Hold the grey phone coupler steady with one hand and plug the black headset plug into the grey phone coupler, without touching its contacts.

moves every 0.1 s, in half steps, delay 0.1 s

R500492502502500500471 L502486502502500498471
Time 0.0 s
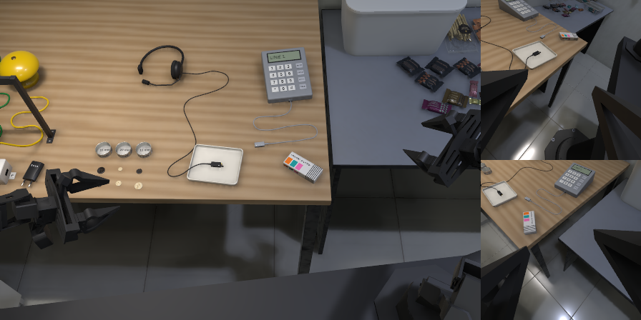C558 R570704385448563558557475578066 L423713363580547538543501410066

R484498512502496498500 L511490512502502500500
R461506527499490496500 L526496527502506502500
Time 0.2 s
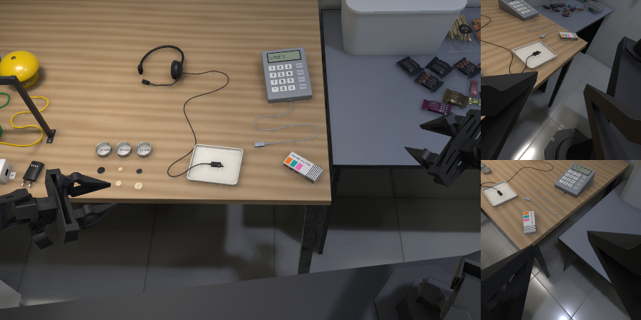C558 R570704385448563558557475578040 L422713363580547538543500410037

R430516546497482495500 L548504549501510506500
R401526561493476495500 L564512566500512508500
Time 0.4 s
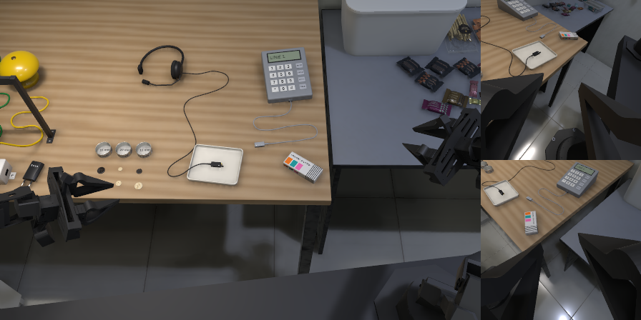C558 R567705387447564556555475580037 L424714364580548537541501409037

R380534570491470496500 L575518578499514513500
R368540572490468494500 L580522583499514515500
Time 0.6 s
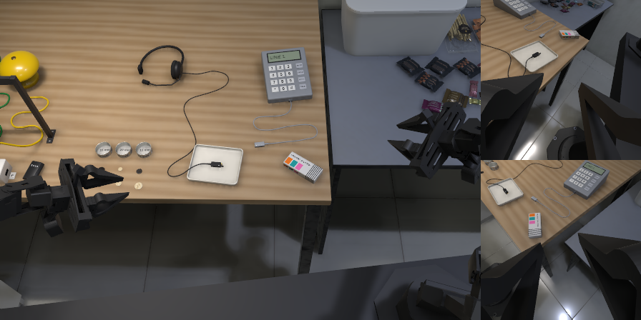C558 R560708391445566551550477584037 L428715369579551534539501408037

R367542573490466494500 L580526585497514515500
R370544572490466494500 L582528582497516515500
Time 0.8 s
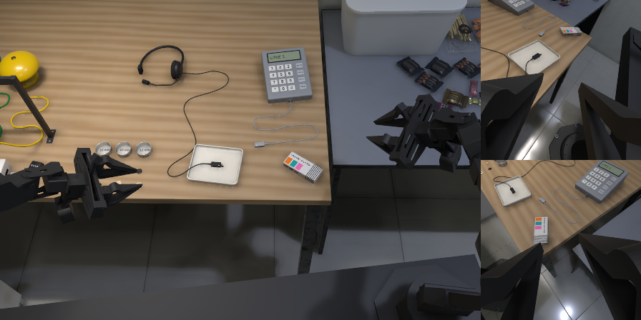C558 R552710395442568545544479587037 L433717374578554532537501407037

R370546570489466494500 L579530581497516515500
R367550566487466497500 L578532577500516516500
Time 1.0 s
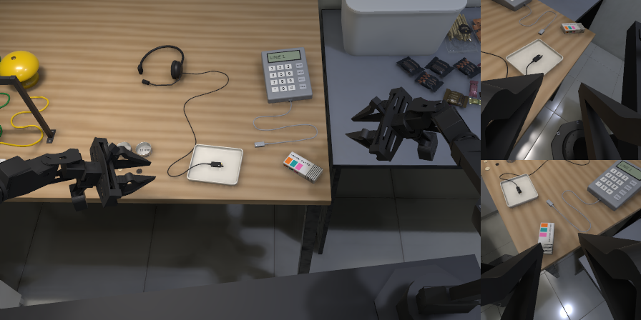C558 R540715402439571536533482593037 L440721382577558527533501405037

R365554565487466497500 L577536577500516516500
R367560564487466497500 L577538577499516515500
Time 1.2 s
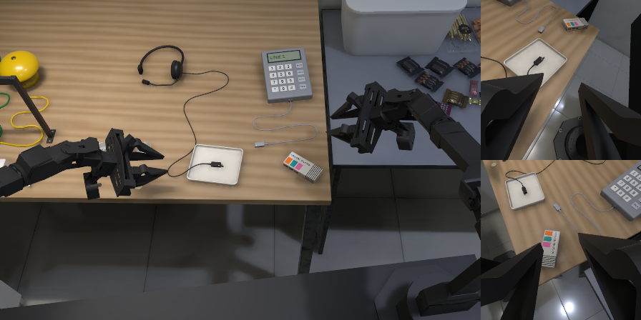C558 R533718405437572529526484595037 L444724387575561524530501405037

R370564562489466494500 L574540576499516515500
R372568561489466494500 L571542572499514515500
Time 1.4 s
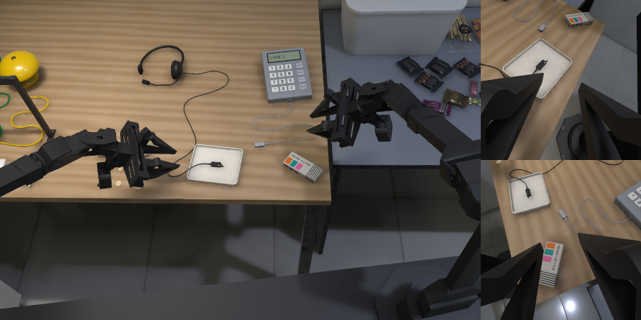C558 R523723410436574521518488598037 L450728392573565521526501404037

R377570556489468496500 L568542565499514515500
R387572552489468496500 L564544558499514515500
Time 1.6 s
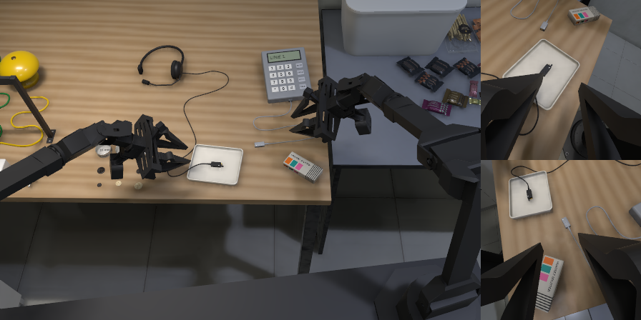C558 R511730416436576510507492599037 L456733399570569516522501402037

R405568542491472498500 L555542545501512512500
R426560529493476497500 L544538531500510508500
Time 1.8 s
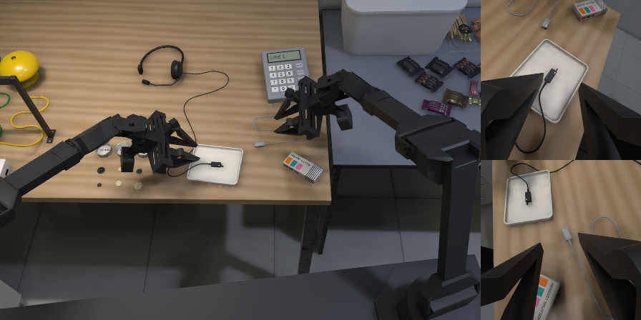C558 R505735419436577504500495600037 L459737403568572514519500402037

R451544517496484499500 L531526520501508506500
L521508510
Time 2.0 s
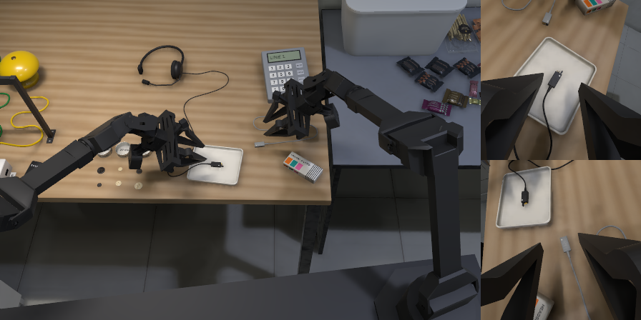C558 R498741422437577498493498600037 L463741406566574511517500401037

hold
hold
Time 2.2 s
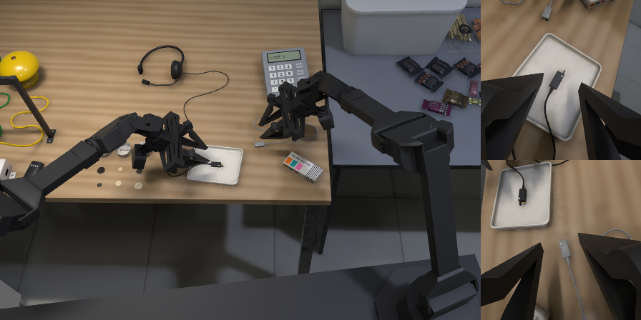C558 R496745422437578494490500600037 L464745406565576510515500401037

R493490506502498502488 L509480504503500497492
R495500503 L513486505
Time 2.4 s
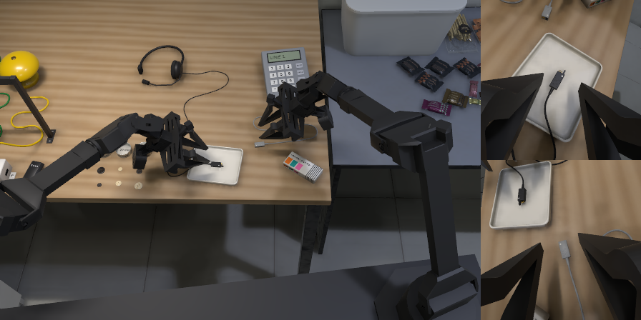C558 R496745422437578494490500599037 L464745407564576510515500401037

R496512501 L520494506505500495500
R496524499500498502500 L526504507
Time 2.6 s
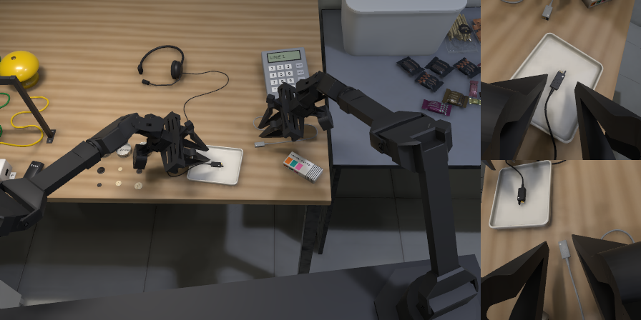C558 R495746422438578494489500599025 L465746407564576510515500401029

R494536499500498502500 L528512508
R497542503500496502500 L528518508
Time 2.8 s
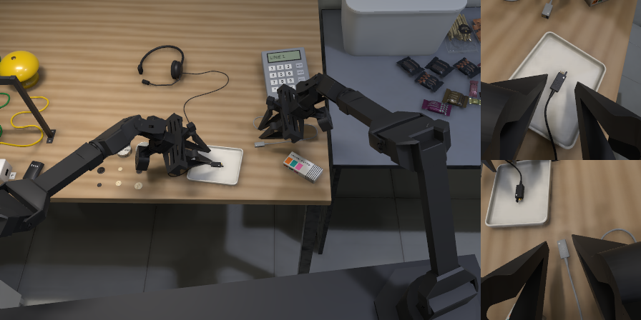C558 R495747422437578494489499599025 L465747407565576510515500401029

R497540507503496503500 L522520507
R499532506 L517520502503500495500
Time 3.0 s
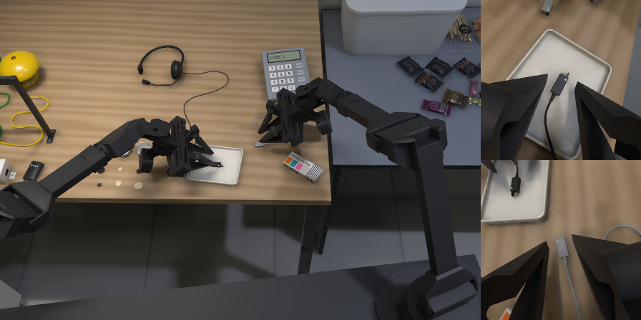C558 R495752422438578492487500599025 L467751407565576510515500401029

R500520508 L512514499
L510504498501500496500
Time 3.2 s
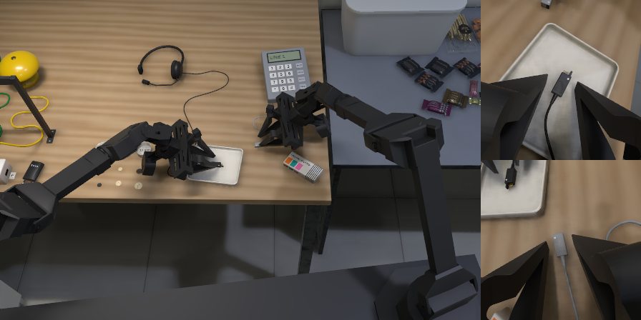C558 R495755422437577492486499599025 L468754407565575510515500401029

R499502504
hold
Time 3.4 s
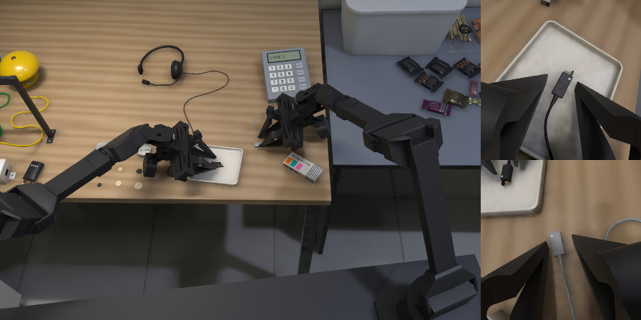C558 R495756422437577492486499599025 L468755407565575510515501401029

hold
R499506494500498500500 L505490497502500500500
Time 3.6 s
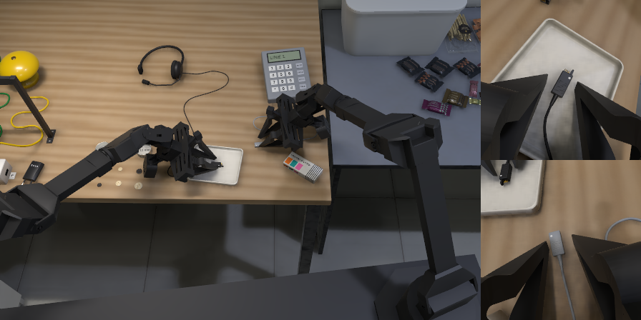C558 R495756422437577492486499599025 L468756407565575510515500401029

R497514488498498498500 L505494497
R497514486 L505494497
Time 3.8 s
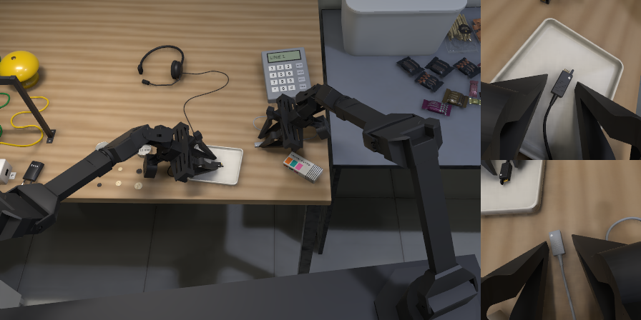C558 R495757422437577492486499599025 L468756407565575510515500401029

hold
R497508488498498498475 L505494495502500500471
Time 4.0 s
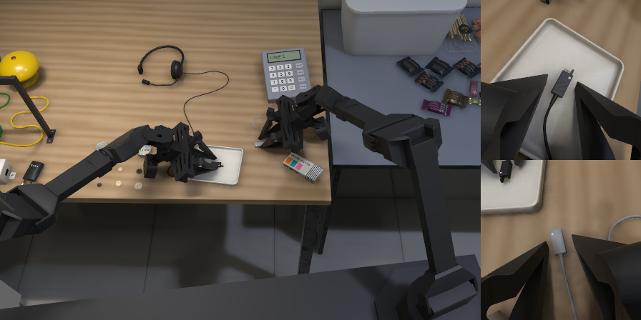C558 R495757422437577492486499599025 L468756407565575510515500401029

hold
hold
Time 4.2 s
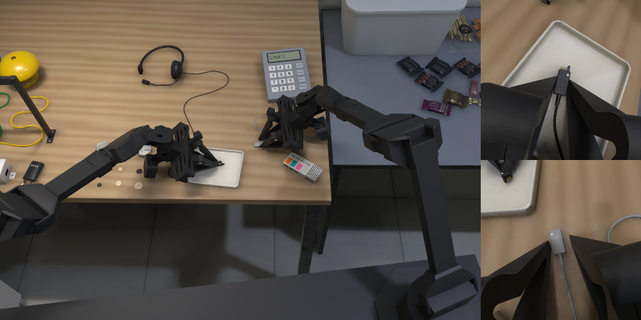C558 R495757422437577492486499599020 L468756407565575511515501401011

R495508487
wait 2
R488464492504492501500 L506458499505498497500
R478426493509488504500 L505428503509494494500
